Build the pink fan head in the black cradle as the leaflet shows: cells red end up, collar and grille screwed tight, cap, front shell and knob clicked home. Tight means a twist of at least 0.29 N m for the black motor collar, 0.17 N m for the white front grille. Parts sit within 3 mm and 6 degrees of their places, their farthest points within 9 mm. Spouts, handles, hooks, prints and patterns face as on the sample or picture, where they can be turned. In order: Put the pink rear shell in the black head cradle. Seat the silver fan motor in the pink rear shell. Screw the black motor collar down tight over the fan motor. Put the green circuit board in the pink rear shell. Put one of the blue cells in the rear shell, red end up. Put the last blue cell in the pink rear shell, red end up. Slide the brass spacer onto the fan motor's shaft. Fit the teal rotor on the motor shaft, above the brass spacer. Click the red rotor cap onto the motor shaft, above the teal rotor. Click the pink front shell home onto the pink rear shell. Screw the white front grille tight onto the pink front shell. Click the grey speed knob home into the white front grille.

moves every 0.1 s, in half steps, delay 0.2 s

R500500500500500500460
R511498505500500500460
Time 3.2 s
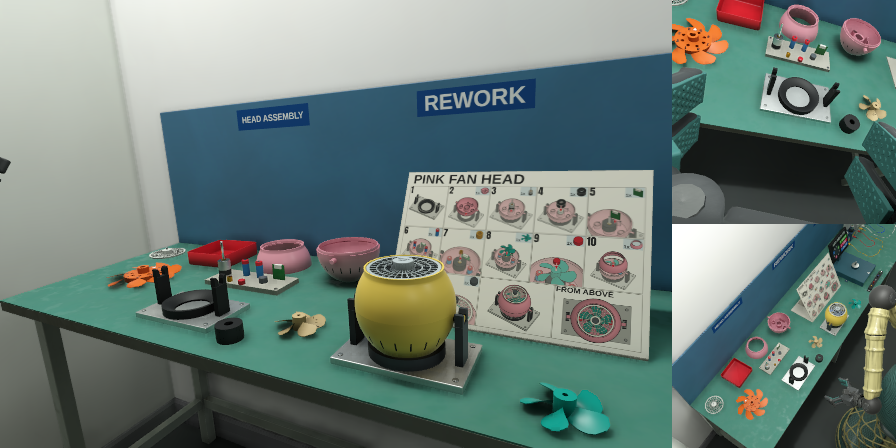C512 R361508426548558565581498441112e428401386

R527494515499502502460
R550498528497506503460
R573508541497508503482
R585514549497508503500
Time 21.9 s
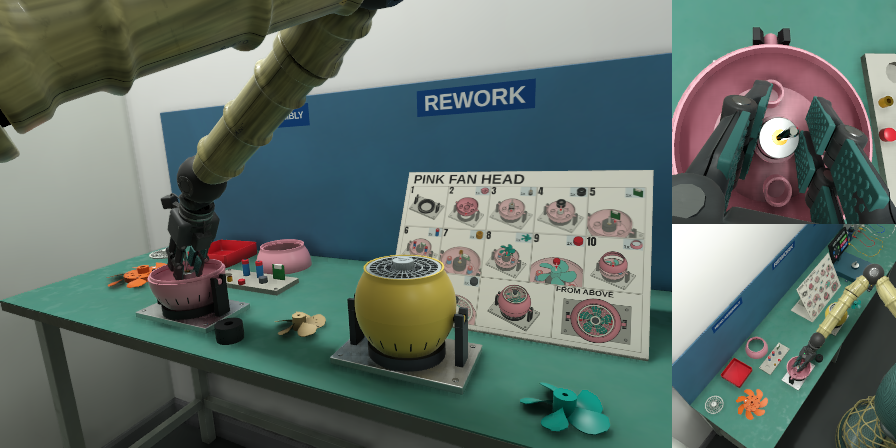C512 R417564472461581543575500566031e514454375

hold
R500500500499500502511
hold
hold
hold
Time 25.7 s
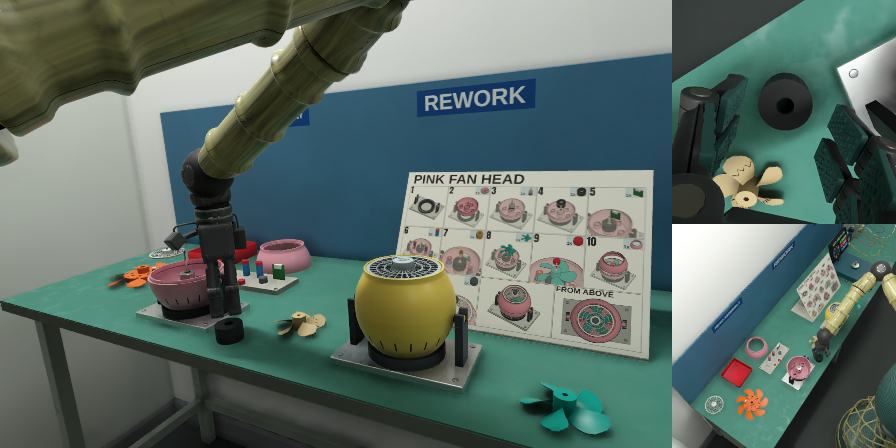C512 R446574437500600500476500597066e522456365

R498538499
R498526499
R500512500
hold
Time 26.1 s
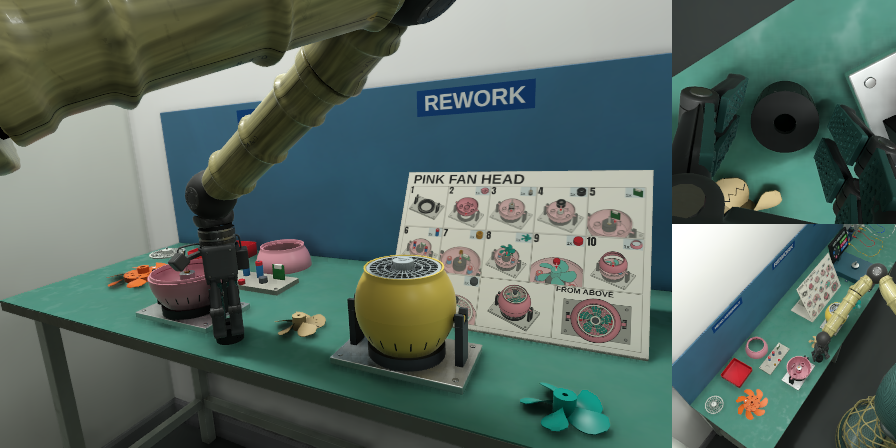C512 R446583437500600500476500597066e521461368

R500500500
R500500500500498500469
hold
hold
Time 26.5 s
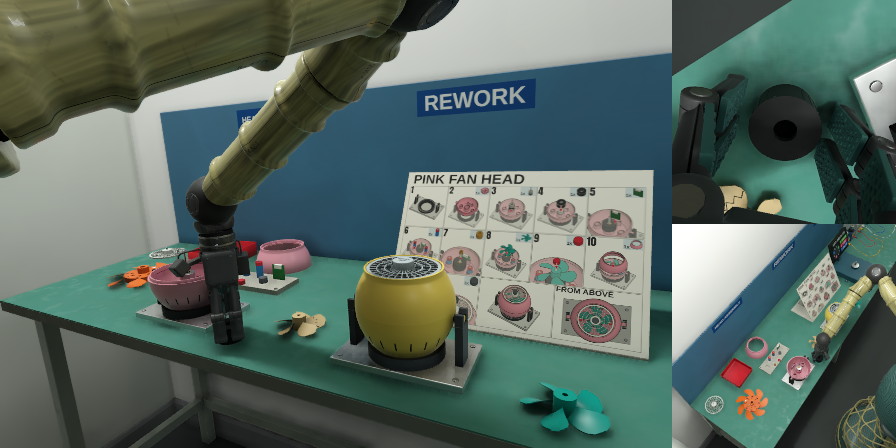C512 R446584437500600500475500597066e521461368

hold
hold
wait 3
R498480499
R498456499
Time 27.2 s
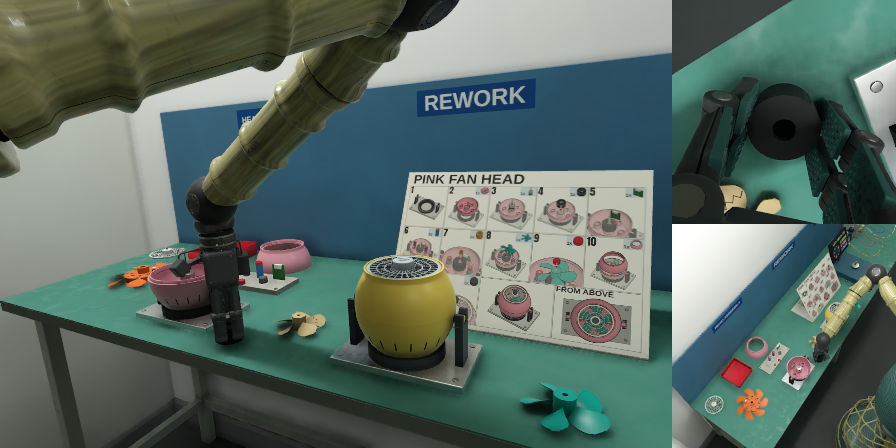C512 R446584437500600500475500597048e521461368

R497430503
R494412506500496500500
R484406518500486500500
R474410532500478500500
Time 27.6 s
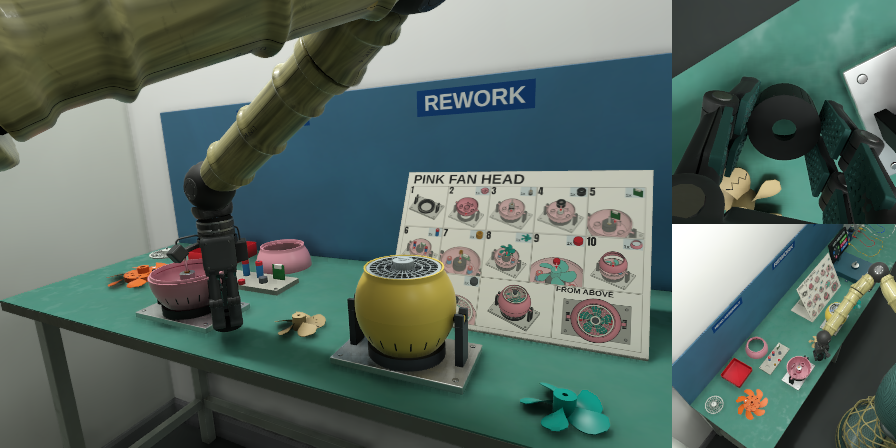C512 R446572438500600500474500597048e521453364

R464418543500472500500
R459428550500468500500
R456440554500466500500
R456452554500464500500
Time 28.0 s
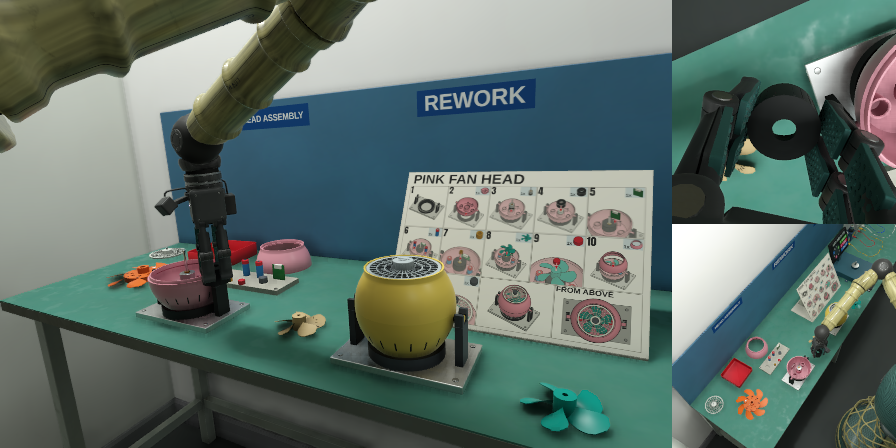C512 R439553445500600500457500590048e516446367

R456464554500464500500
R456474554500464500500
R456484555500464500500
R456498554500466500500
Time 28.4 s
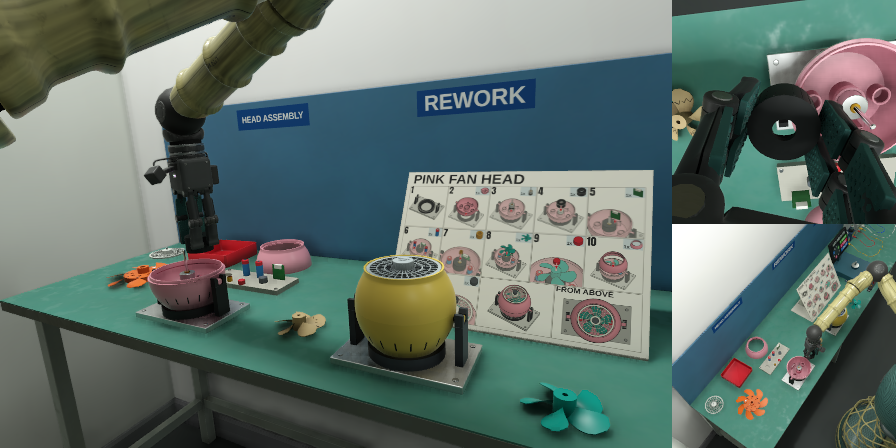C512 R430543457500600500435500576048e508445376

R458522550502468501500
R464542543502470501500
R477550528502480501500
R490544514
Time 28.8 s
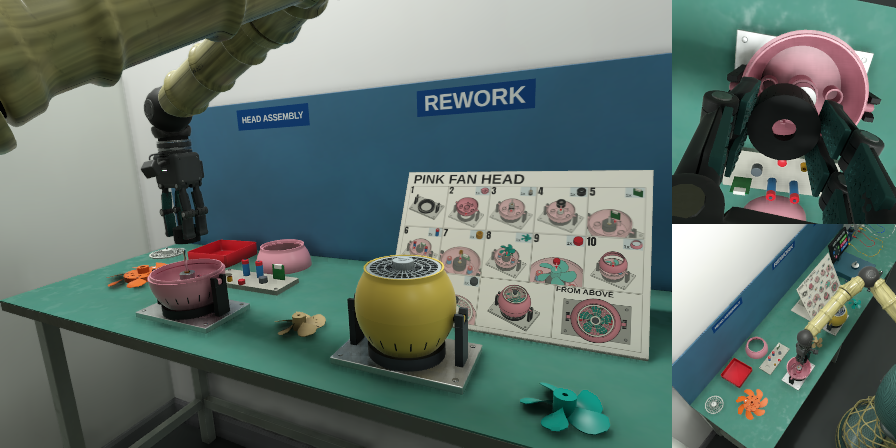C512 R420545468500600499417500556048e500451388

R499526502
R501508498
hold
hold
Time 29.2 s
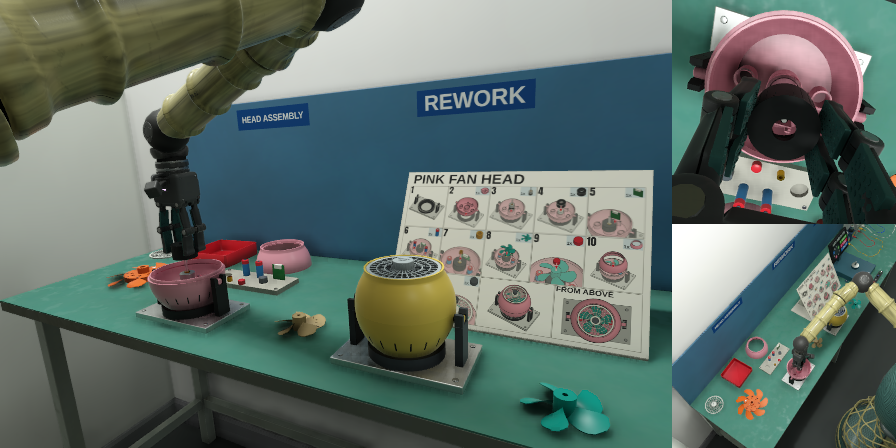C512 R418553471499600500414499551048e499455390

R500512500
R500526500
R498538499
R498542499
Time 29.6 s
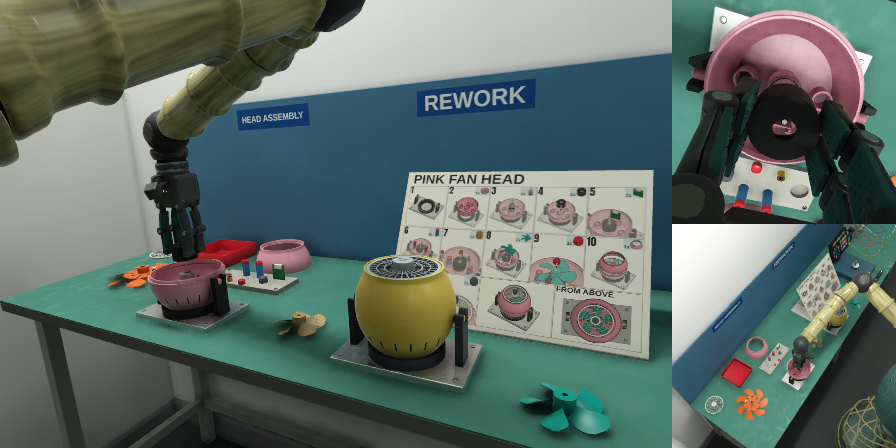C512 R418555471500600500414500551048e499456391

R499540498
R501534498
R500524500
R500514500
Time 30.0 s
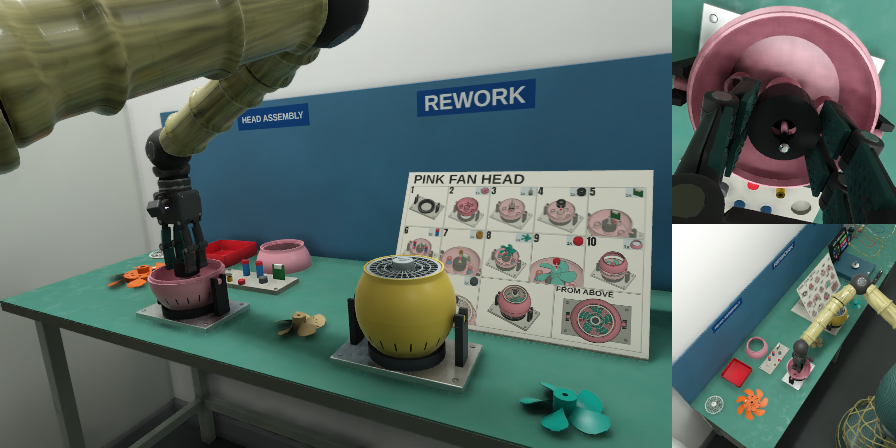C512 R418563471500600500414500551048e499461393

R498506499
hold
hold
R500504500500540500500
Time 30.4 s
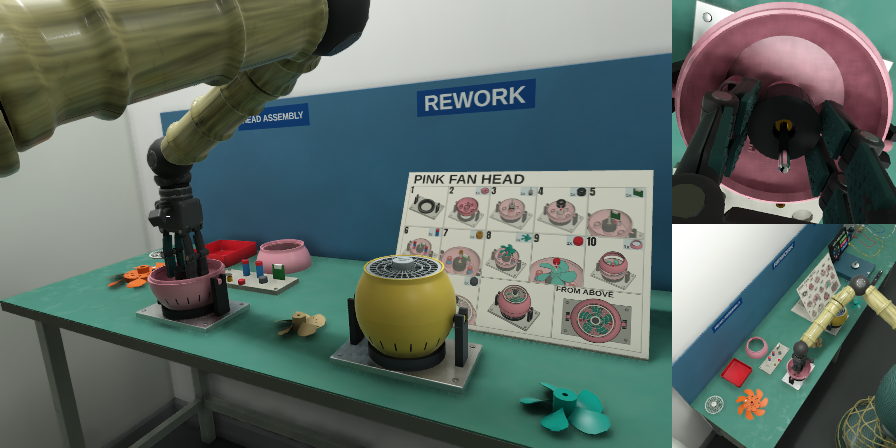C512 R418566471500600500414499551048e499462394

R500504500500584500500
R500504500500600500500
R500504500500602500500
R500504500500600500500
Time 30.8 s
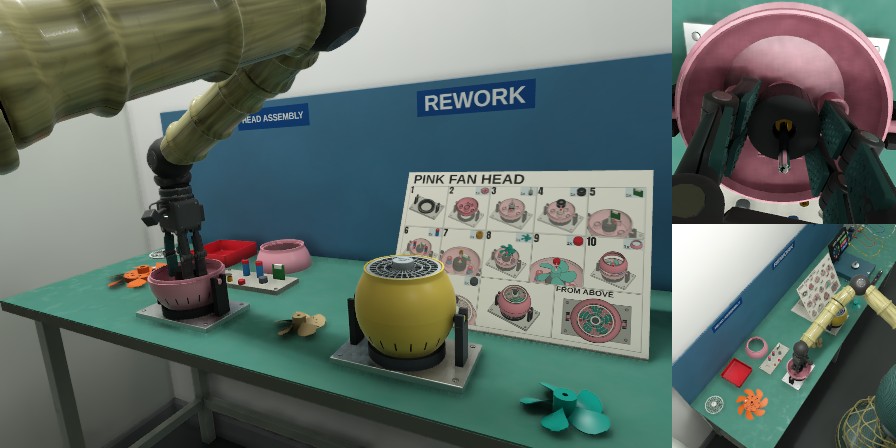C512 R418566471500600500441499581048e497458394

R500504500500602500500
R498504499500602500500
R500504500500602500500
R500504500499600502500
